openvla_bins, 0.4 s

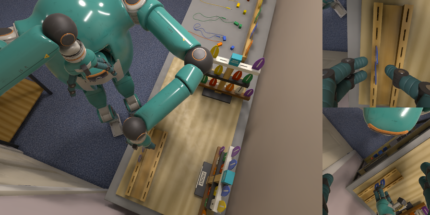R -225 -86 688, 1 37 93, 82 -53 21, 126, tips 0 -75 146, 12 74 147, -12 74 147. L -79 152 854, 1 37 93, 95 29 -13, 25, tips 0 22 145, 12 -21 146, -12 -21 146. Base. Camera 985, -1 -37 -93

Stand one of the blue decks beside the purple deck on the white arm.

128 128 128 128 128 128 255 128 128 128 128 128 128 128 128 128 128 131 134 129 127 128 49 128 127 128 128 130 128 128 129 128 128 128 128
